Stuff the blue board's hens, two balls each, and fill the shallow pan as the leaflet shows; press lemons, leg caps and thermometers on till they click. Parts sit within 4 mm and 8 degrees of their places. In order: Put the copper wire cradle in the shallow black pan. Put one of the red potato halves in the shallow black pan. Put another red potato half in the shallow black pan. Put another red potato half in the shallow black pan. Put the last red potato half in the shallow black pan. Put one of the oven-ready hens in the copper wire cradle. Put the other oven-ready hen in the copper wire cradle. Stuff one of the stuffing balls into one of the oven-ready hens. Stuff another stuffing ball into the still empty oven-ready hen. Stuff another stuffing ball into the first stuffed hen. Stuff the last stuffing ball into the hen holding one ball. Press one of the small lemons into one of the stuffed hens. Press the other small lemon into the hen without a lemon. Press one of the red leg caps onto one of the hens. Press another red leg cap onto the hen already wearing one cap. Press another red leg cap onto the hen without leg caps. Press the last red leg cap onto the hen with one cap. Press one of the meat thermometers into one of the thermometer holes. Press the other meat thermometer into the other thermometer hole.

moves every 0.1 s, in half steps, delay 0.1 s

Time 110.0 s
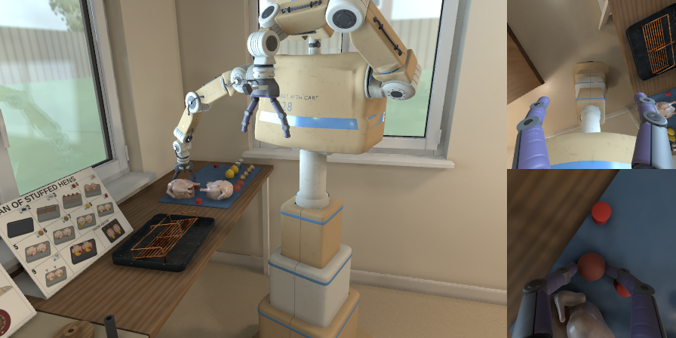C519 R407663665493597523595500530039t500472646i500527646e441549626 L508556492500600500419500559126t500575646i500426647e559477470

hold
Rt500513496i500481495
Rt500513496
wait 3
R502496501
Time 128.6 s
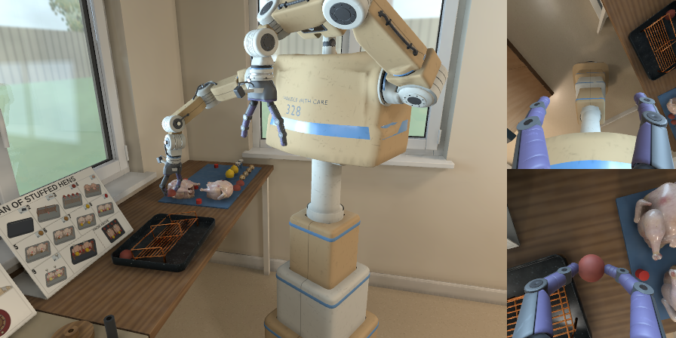C519 R403641581478597512549500587037t500473645i500526646e450541604 L509556467500600500427500568126t500575646i500426647e557477440

B513509572
B511508565
B510507558
B508506549
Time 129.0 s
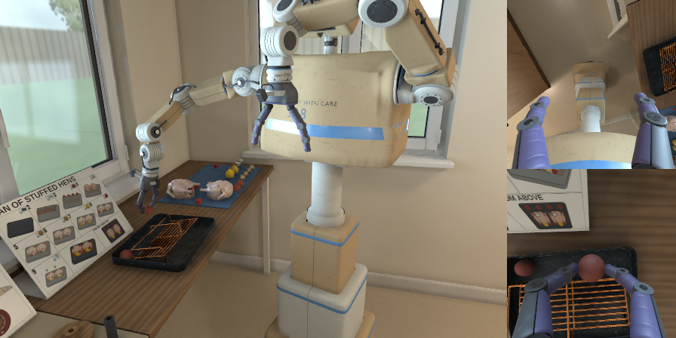C519 R393641542477597508531500595037t500473645i500526646e434541574 L519556451500600500415500552126t500575646i500426647e572477435

B506505538
B505503526
B503501515
hold
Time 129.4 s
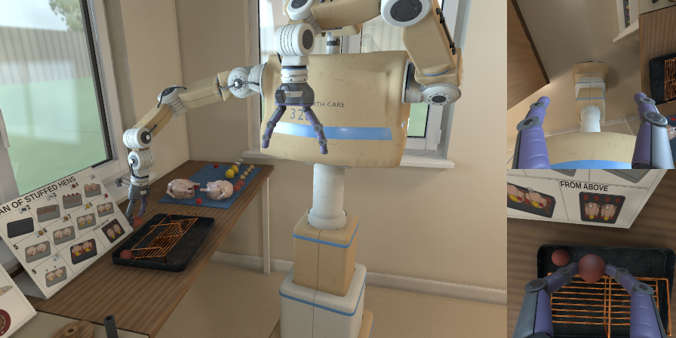C519 R391641524476597506522500597037t500473645i500526646e429541560 L524556445500600500410500545126t500575646i500426647e578477434

hold
hold
hold
hold
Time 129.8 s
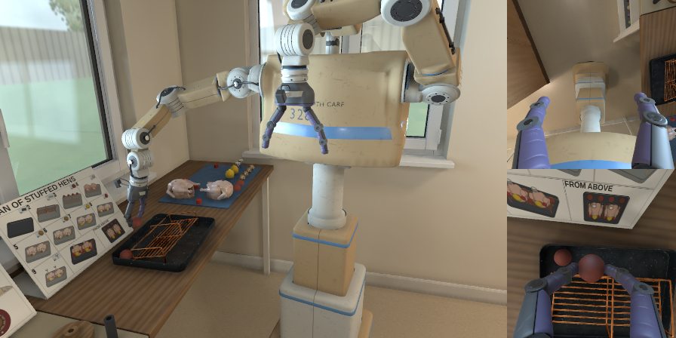C519 R391641524476597505522500598037t500473645i500526646e429541560 L524556446500600500410500544126t500575646i500426647e578477433

hold
hold
hold
R503516506
R502540508
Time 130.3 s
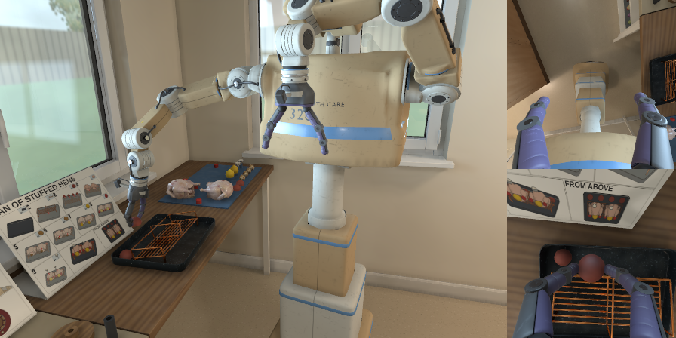C519 R391641525476597505522500597037t500473645i500526646e429542560 L524556446500600500410500545126t500575646i500426647e578477433

R502556508
R502562508
R503560504
R503554502
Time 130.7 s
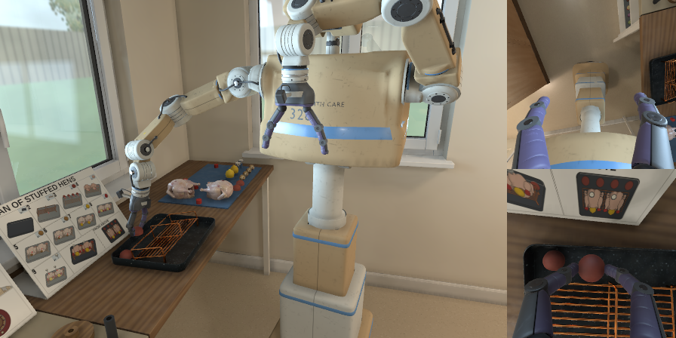C519 R390655526477597505522500597037t500473645i500526646e433553557 L524556446500600500410500545126t500575646i500426647e578477433

R504540500
R504526500
R502510501
hold
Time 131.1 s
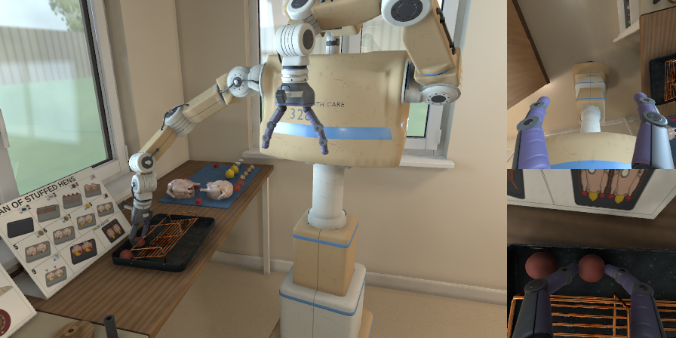C519 R391663526477597505522500597037t500473645i500526646e434558554 L524556446500600500410500545126t500575646i500426647e578477433

hold
Rt500510498i500486496
Rt500503499i500495499
Rt500499500i500501500
Rt500497500i500503500
Rt500496500i500505500
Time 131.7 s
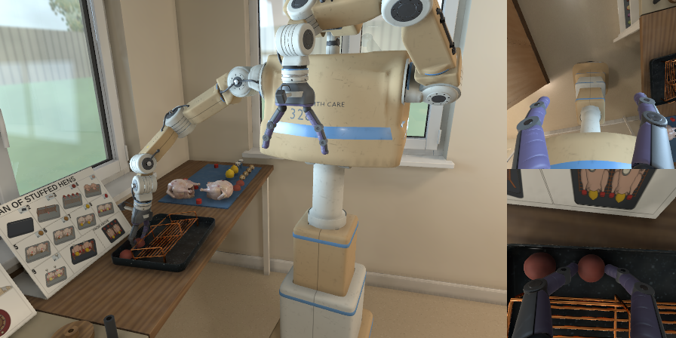C519 R390664526476597505522500598041t500471645i500528646e434558554 L524556446500600500410500545126t500575646i500426647e578477434

Rt500494500i500506500
Rt500495500
R504496500
R504492500t500499501i500502501
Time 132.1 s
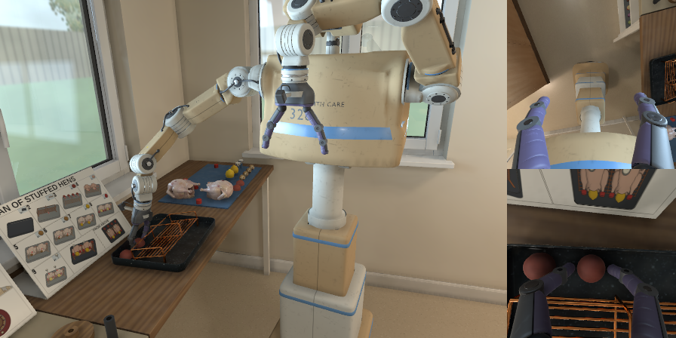C519 R391664526476597505522500597051t500465645i500533646e435558554 L524556446500600500410500545126t500575646i500426647e578477433

R503476502
R502456501
R503438499
R504426505500504500500t500499500
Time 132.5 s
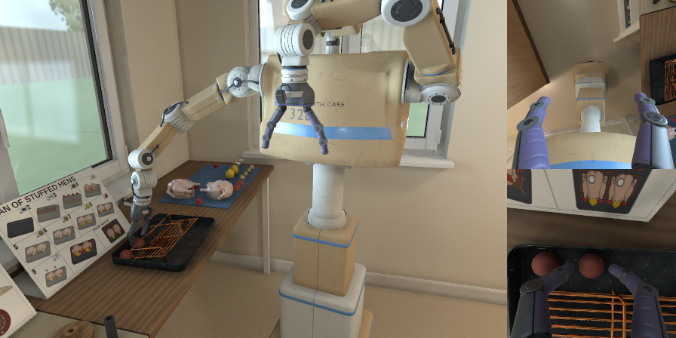C519 R390656526476597505522500598053t500465646i500535647e432552557 L524556446500600500410500545126t500575646i500426647e578477433

R502428524501516498500
R498434545501530498500t500498500i500502500
R496450564500544500500
R497466579498554499500t500498500
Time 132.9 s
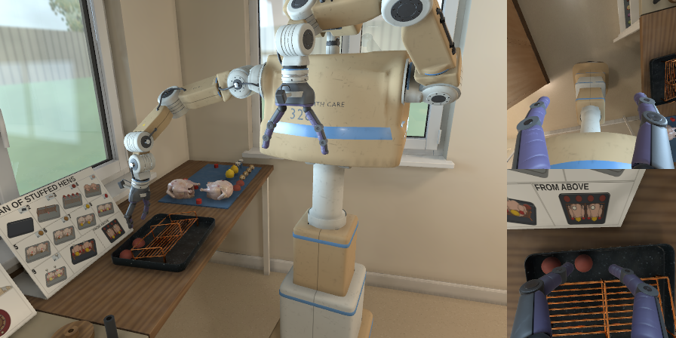C519 R390643535477597510542500591056t500463646i500536647e429538561 L524556446500600500410500545126t500575646i500426647e578477433

R497470583498558499500
R496472585500558500500i500501500
R496472580500556500500 L504498500
R498474574500552500500i500501500
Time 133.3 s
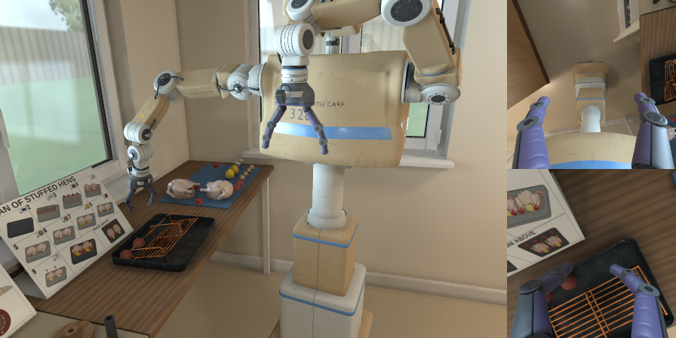C519 R389638553484597518577501564058t500462646i500537647e427525561 L524556446500600500410500545126t500575646i500426647e578477433

R499478559500540500500
R500484541500528500500
R502490522501514498500
hold
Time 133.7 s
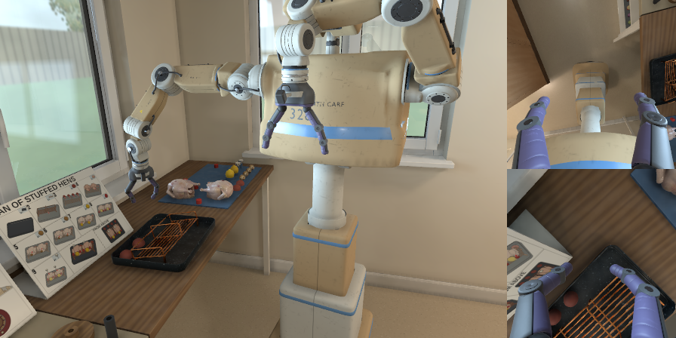C519 R388635562489597521589500545058t500462646i500537647e427522560 L524556446500600500410500545126t500575646i500426647e578477433

hold
hold
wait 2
R506496501
hold
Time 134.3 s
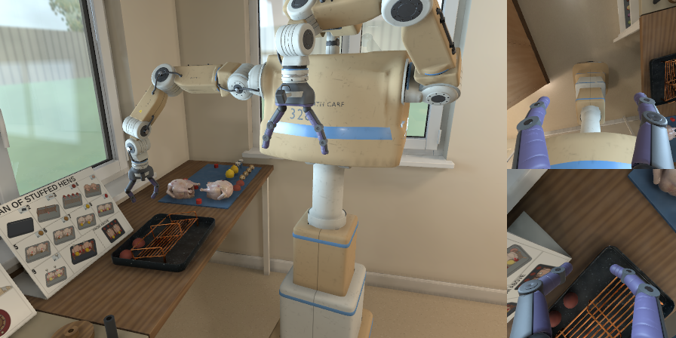C519 R388635562489597521589500546058t500462646i500537647e427522560 L524556446500600500410500545126t500575646i500426647e578477433

hold
hold
B500500497
B500501489
B499503478
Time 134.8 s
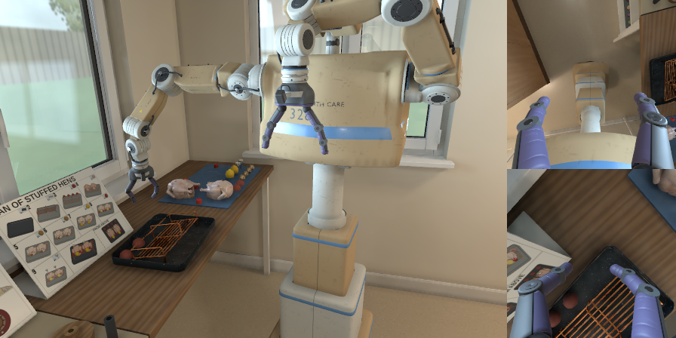C519 R388635563489597522589500545058t500462646i500537647e428522562 L524556446500600500411500545126t500575646i500426647e577477433

B498504466
B498504455
B498505445
B497507437
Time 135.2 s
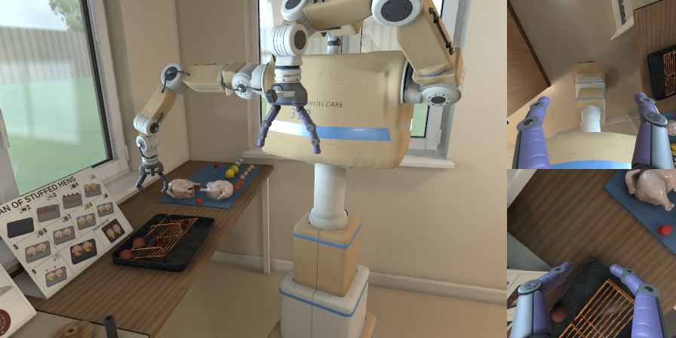C519 R398635582492597523594500534058t500462646i500537647e438522578 L519556450500600500417500555126t500575646i500426647e570477431

B497507431
B497507426
R504494500 B496508425
B496508423
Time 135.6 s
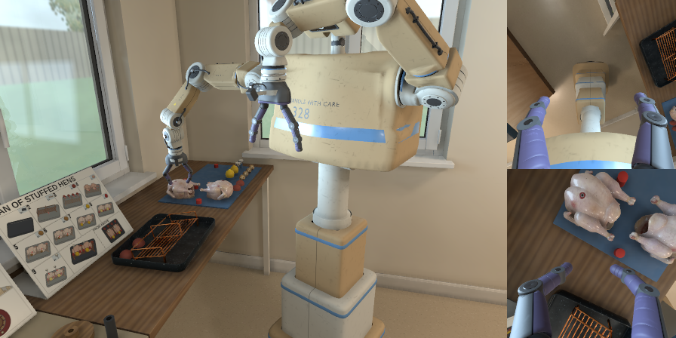C519 R421635615497597524599500513058t500462646i500537647e461522603 L511556460500600500430500572126t500575646i500426647e556477431

B497508426
B497508429
B497507434
B498506442
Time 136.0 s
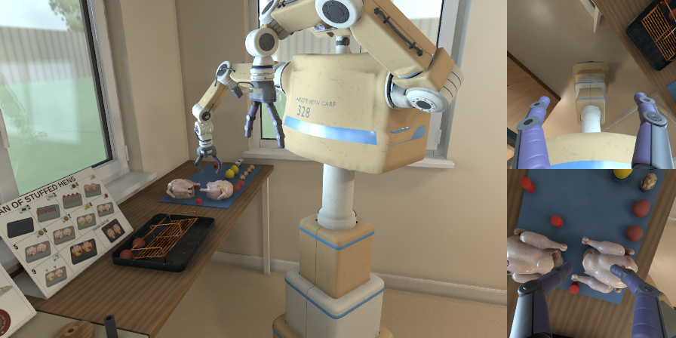C519 R452635642502597524600500491058t500462646i500537647e487522622 L506556472500600500448500585126t500575646i500426647e544477433

R504496500502500501500 B498505450
B498504461
B498503471
B499501484
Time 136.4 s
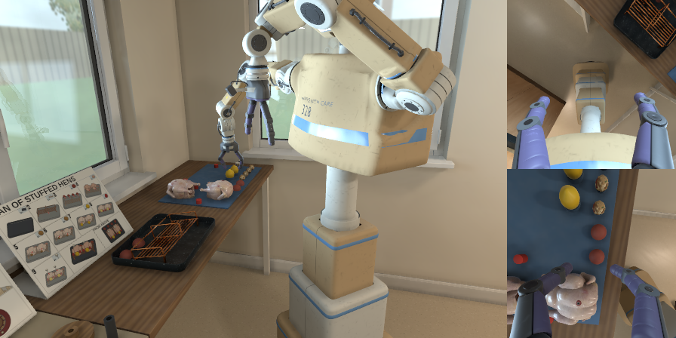C519 R475635656505597524597500477058t500462646i500537647e504522630 L504556479500600500460500592126t500575646i500426647e536477435

hold
hold
hold
hold
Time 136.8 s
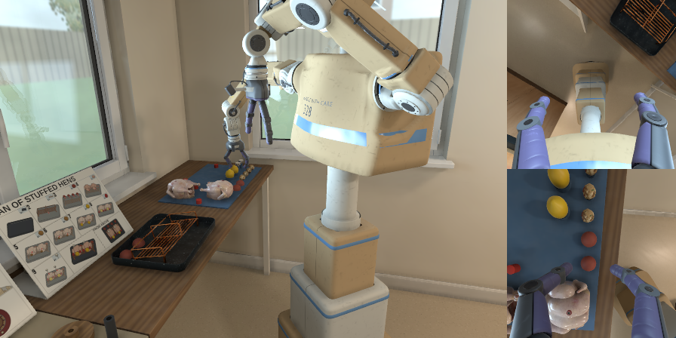C519 R478635658506597524597500476058t500462646i500537647e505522630 L503556481500600500462500593126t500575646i500426647e536477436

hold
R499518493
R493542487500498500500
R493564487500498500500
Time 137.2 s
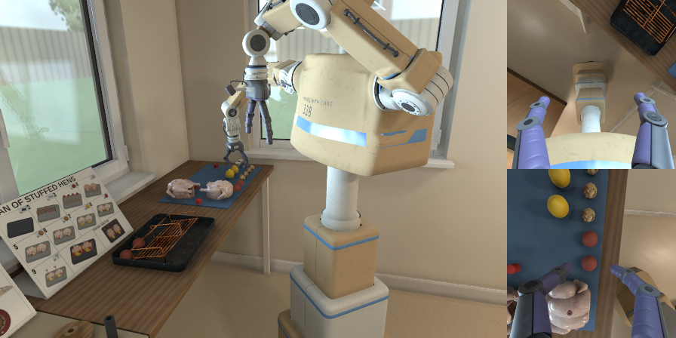C519 R477638657506597524597500476058t500462646i500537647e508530631 L503556480500600500462500592126t500575646i500426647e536477436

R494580485
R497580485500498500500
R500568491
R503552495
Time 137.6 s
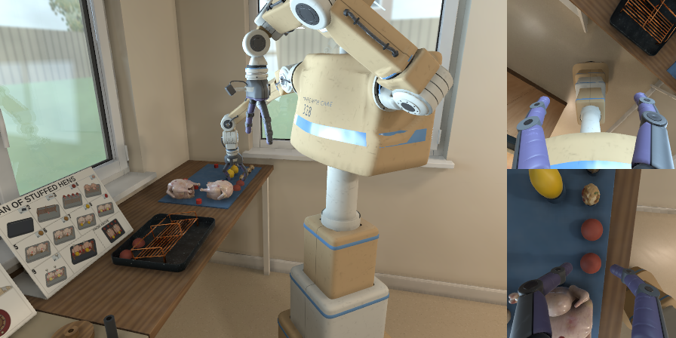C519 R475655655506597523597499477058t500462646i500537647e509552626 L503556481500600500462500592126t500575646i500426647e536477436

R502534497
R503516499
hold
hold
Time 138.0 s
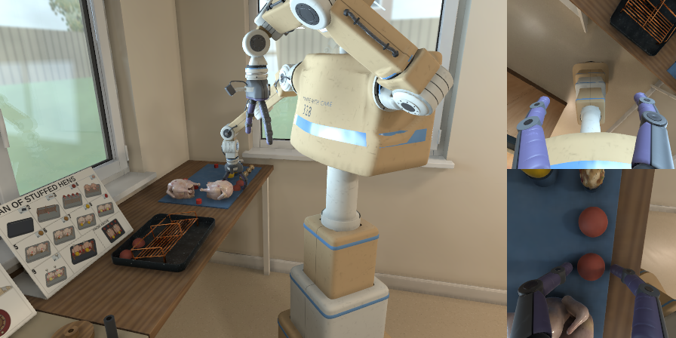C519 R475663654506597523597500477058t500462646i500537647e508557623 L503556480500600500462500592126t500575646i500426647e536477436

R504494497t500506500i500494500
R504494497t500512500i500488500
Rt500512500i500488500
Rt500503499i500496499
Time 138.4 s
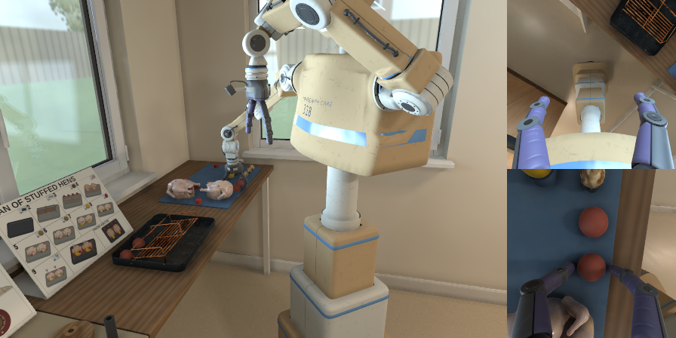C519 R475662654506597524597500477043t500470646i500530647e508556623 L503556480500600500462500592126t500575646i500426647e536477436

Rt500506498i500490497
Rt500507498i500489497
Rt500509498i500488497
Rt500509498i500487497
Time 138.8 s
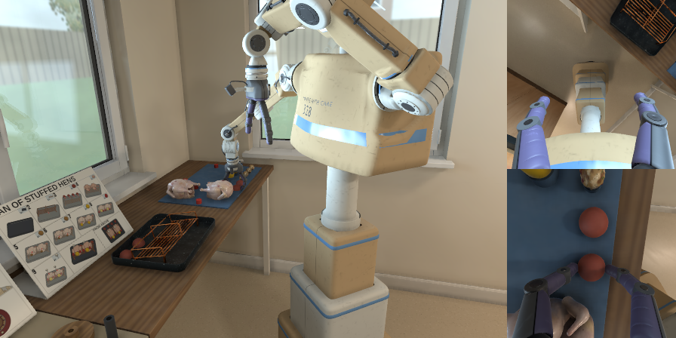C519 R475662654506597523597500477038t500472646i500527646e508556623 L503556481500600500462500592126t500575646i500426647e536477436

Rt500510497i500486496
Rt500511497i500484496
Rt500512497i500483496
Rt500512497i500482495
Rt500514496i500480494
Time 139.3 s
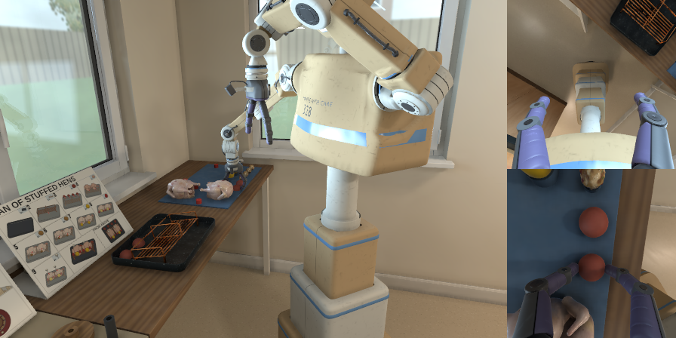C519 R475662654506597523597500477037t500473646i500527646e508556623 L503556481500600500462500592126t500575646i500426647e536477436

hold
R504494500
hold
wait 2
R504474497
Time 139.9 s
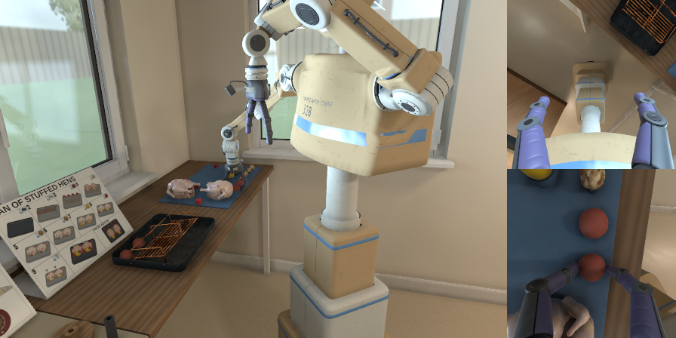C519 R475662655506597523597500477037t500473646i500527646e508556623 L503556481500600500462500592126t500575646i500426647e536477436

R504452497
R502430497500496500500
R495420488499490502500
R480418470500472500500
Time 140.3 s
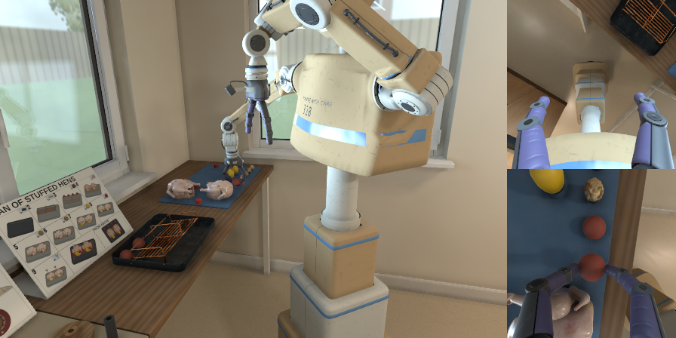C519 R474650654504597524598501481037t500473646i500527646e510543630 L503556481500600500462500592126t500575646i500426647e536477436

R465424453500456500500
R452438443500446500500
R448456441498440499500
R449474444498442499500
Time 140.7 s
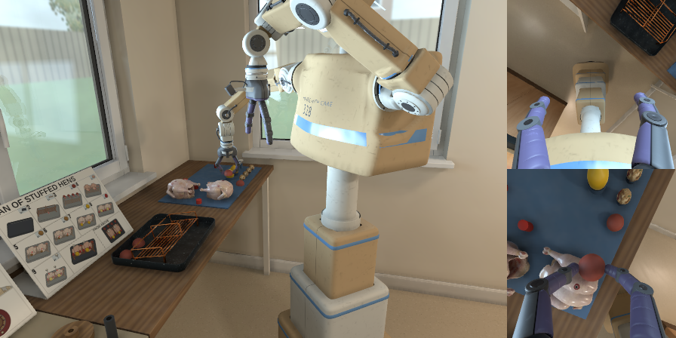C519 R463637642495597524598501520037t500473646i500527646e507532631 L503556480500600500462500592126t500575646i500426647e536477436

R456486448500448500500
R466492458500460500500
R475496470500470500500
R490498485
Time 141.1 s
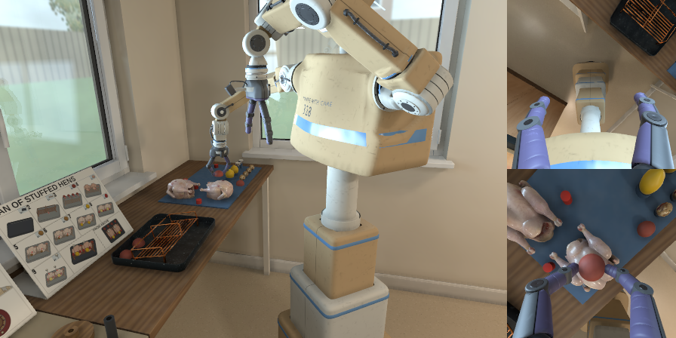C519 R454636633488597521587500550037t500473646i500527646e507537630 L503556481500600500462500592126t500575646i500426647e536477436

R501496494499496502500
hold
hold
hold
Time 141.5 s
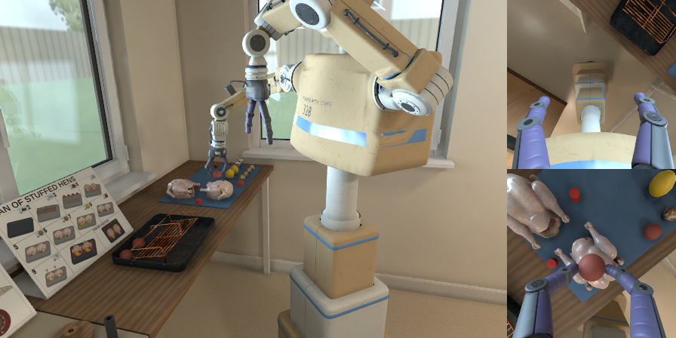C519 R454636633487597521586501551037t500473646i500527646e507536630 L503556481500600500462500592126t500575646i500426647e536477436

R503496499
B500500503
B502500512
B504501526
B506501540
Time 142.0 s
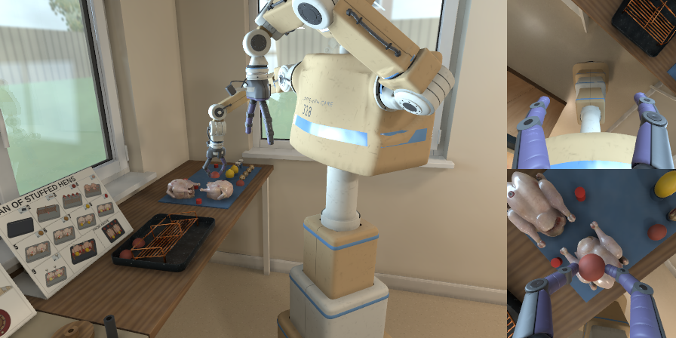C519 R448636628486597520584501555037t500473646i500527646e501537627 L504556478500600499458500591126t500575646i500426647e538477434

B508501551
B510502561
B511503568
B512503572
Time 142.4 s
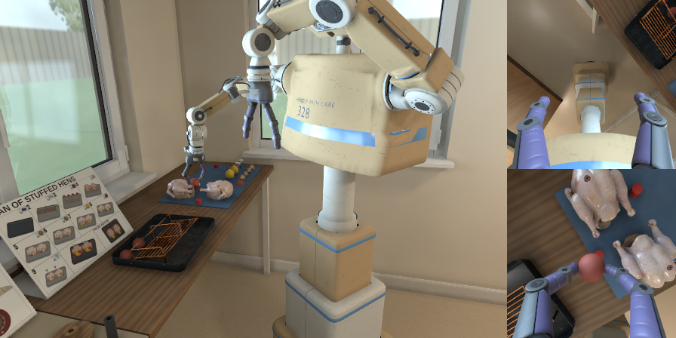C519 R424636601483597517573501569037t500473646i500527646e476537609 L506556463500600500443500582126t500575646i500426647e548477426

B512502572
B511502572
B510502566
B510502560
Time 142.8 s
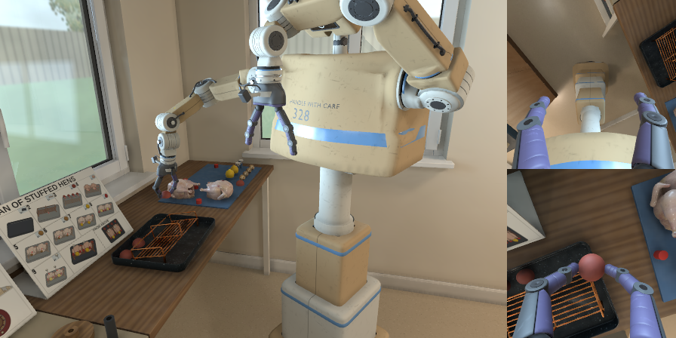C519 R403636564480597513556501583037t500473646i500527646e452536584 L512556447500600500426500568126t500575646i500426647e560477421

B508502549
B506501537
B504501523
B501501510
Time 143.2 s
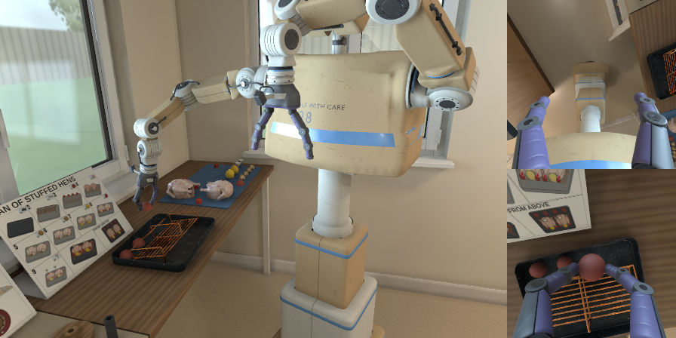C519 R394636542478597511546500589037t500473646i500527646e441536568 L516556439500600500419500559126t500575646i500426647e568477418

hold
hold
hold
hold
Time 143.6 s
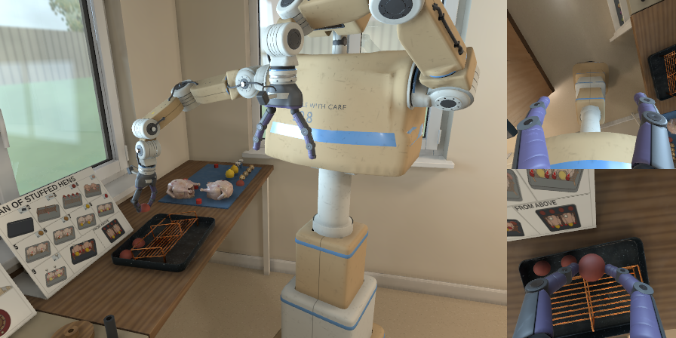C519 R394636542478597511546501589037t500473646i500527646e441536567 L517556439500600500419500558126t500575646i500426647e568477418

R505514503
R507534508
R507552513500502500500
R507562513
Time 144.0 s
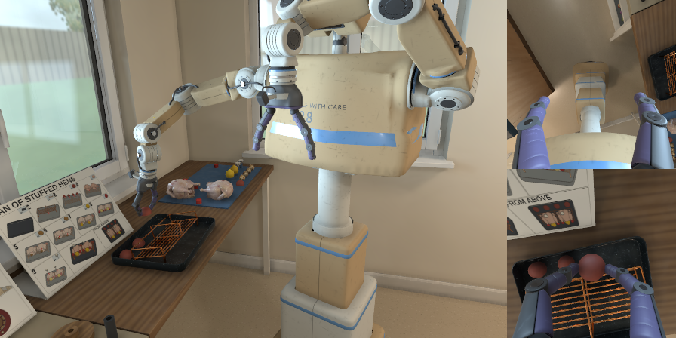C519 R395641543478597511546500589037t500473646i500527646e441540567 L517556439500600500419500558126t500575646i500426647e568477418

R507566508
R504564505
R503552502
R503544502
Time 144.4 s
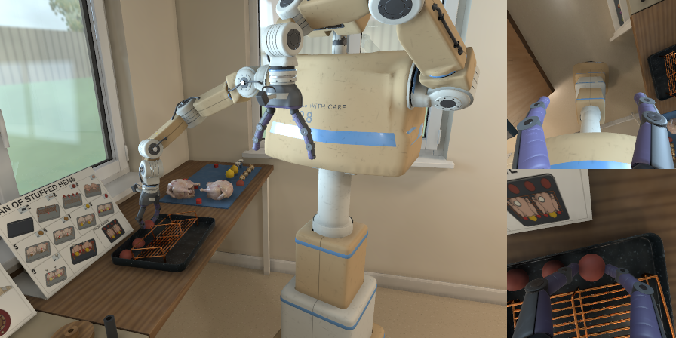C519 R395658545479597511547500588037t500473646i500527646e444554563 L517556439500600500419500558126t500575646i500426647e568477418

R503534502
R504522500502500501500
R504508500
hold
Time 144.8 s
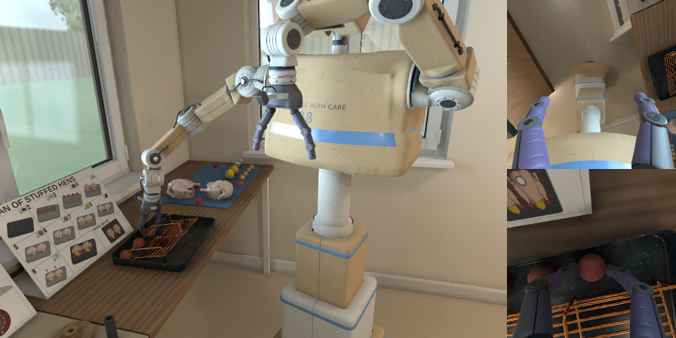C519 R395664545479597512547500588037t500473646i500527646e445559560 L517556439500600500419500558126t500575646i500426647e568477418

hold
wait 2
R503496499
R501498498
R501498498
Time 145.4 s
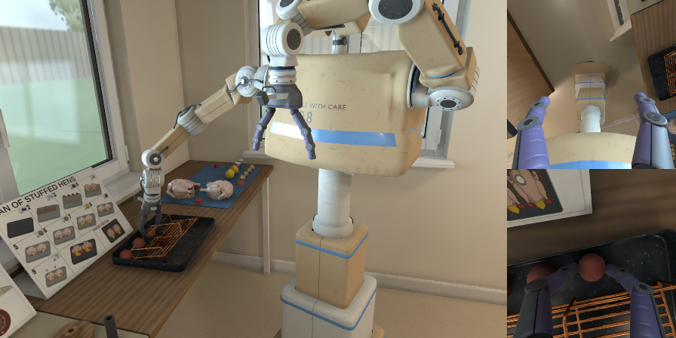C519 R395664545479597512547500588037t500473646i500527646e445559560 L517556439500600500419500558126t500575646i500426647e568477418

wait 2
Rt500507498i500489497
Rt500500501i500499500
Rt500498500i500502500
Rt500496500i500504500
Rt500493500i500506500
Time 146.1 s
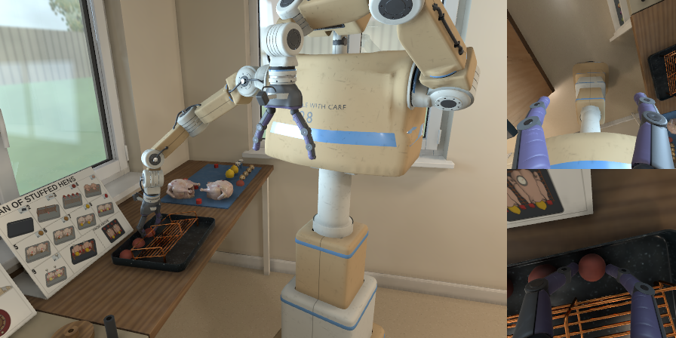C519 R395664545479597512547500588042t500471646i500530647e445559559 L517556439500600500419500558126t500575646i500426647e568477418

Rt500493500i500506500
Rt500494500
Rt500496500i500504500
R504486500t500499500i500503500
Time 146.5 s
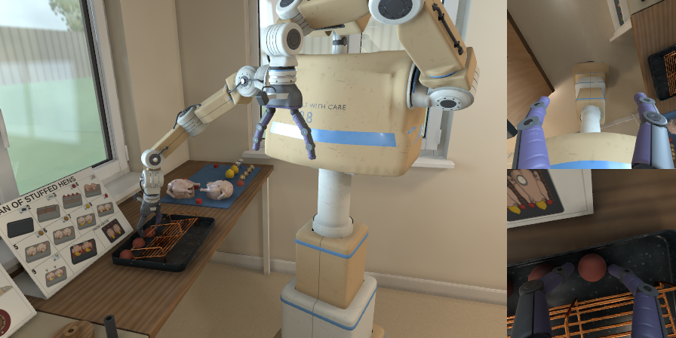C519 R395664545479597512547500588054t500464646i500534646e445559559 L517556439500600500419500558126t500575646i500426647e568477418

R504468500t500501500
R503448502t500503500i500496500
R502432501t500508499i500487498
R504428514501506503500t500499500i500499500
